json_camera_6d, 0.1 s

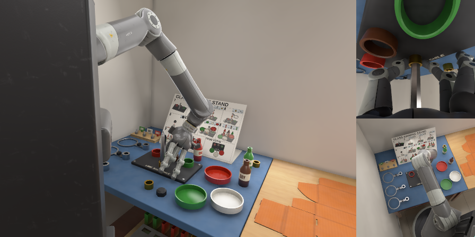R -63 187 967, -59 80 10, 22 27 -94, 30, tips 0 -28 176, 30 105 171, 0 25 178, -30 104 172. Base. Camera 499, 5 -96 -29
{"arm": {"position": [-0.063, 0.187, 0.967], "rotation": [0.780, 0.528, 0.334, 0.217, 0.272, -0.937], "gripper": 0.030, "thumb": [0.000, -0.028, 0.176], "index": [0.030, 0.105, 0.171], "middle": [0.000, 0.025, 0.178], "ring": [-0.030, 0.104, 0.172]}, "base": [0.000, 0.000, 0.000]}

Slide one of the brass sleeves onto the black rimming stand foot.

{"arm": {"position": [-0.063, 0.187, 0.968], "rotation": [0.781, 0.525, 0.337, 0.218, 0.276, -0.936], "gripper": 0.029, "thumb": [0.000, -0.029, 0.176], "index": [0.030, 0.103, 0.172], "middle": [0.000, 0.025, 0.178], "ring": [-0.030, 0.104, 0.172]}, "base": [0.000, 0.000, 0.000]}
